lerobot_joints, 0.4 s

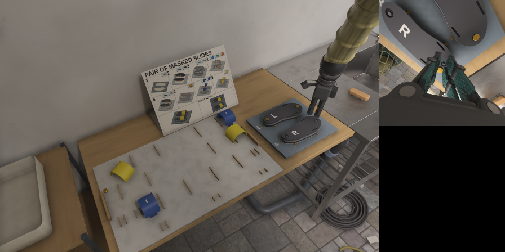R joints 158 31 -67 114 17 -31 -78, 278 -792 101, 1 1 -100, -12 -99 -1, 15. Torso joints 651. Base. Camera 392 133 853, 33 -62 -71, -91 -41 -7
{"j1.pos": 158.4, "j2.pos": 31.4, "j3.pos": -66.7, "j4.pos": 114.0, "j5.pos": 17.4, "j6.pos": -30.7, "j7.pos": -78.0, "grip.pos": 13, "t1.pos": 650.7, "forward.pos": 0.0, "left.pos": 0.0, "turn_left.pos": 0.0}

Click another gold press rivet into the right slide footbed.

{"j1.pos": 157.9, "j2.pos": 33.9, "j3.pos": -66.5, "j4.pos": 112.7, "j5.pos": 17.1, "j6.pos": -29.5, "j7.pos": -78.3, "grip.pos": 9, "t1.pos": 650.7, "forward.pos": 0.0, "left.pos": 0.1, "turn_left.pos": 0.0}
